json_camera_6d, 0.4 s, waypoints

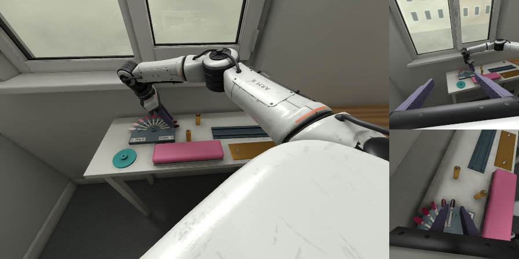R -115 -39 619, 38 57 73, 28 68 -68, 36. L -347 97 48, 5 -44 90, 100 2 -4, 128. Base. Head -40 45. Camera 469, 0 -71 -71
{"right": {"position": [-0.115, -0.039, 0.619], "rotation": [0.881, -0.463, -0.098, 0.280, 0.678, -0.680], "gripper": 0.036}, "left": {"position": [-0.347, 0.097, 0.048], "rotation": [-0.003, -0.900, -0.436, 0.999, 0.017, -0.042], "gripper": 0.128}, "base": [0.000, 0.000, 0.000], "head": [-0.691, 0.783]}

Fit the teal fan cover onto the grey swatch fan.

{"right": {"position": [-0.125, -0.051, 0.582], "rotation": [0.749, -0.656, 0.097, 0.581, 0.578, -0.574], "gripper": 0.046}, "left": {"position": [-0.347, 0.097, 0.048], "rotation": [-0.003, -0.900, -0.436, 0.999, 0.017, -0.042], "gripper": 0.128}, "base": [0.000, 0.000, 0.000], "head": [-0.689, 0.782]}
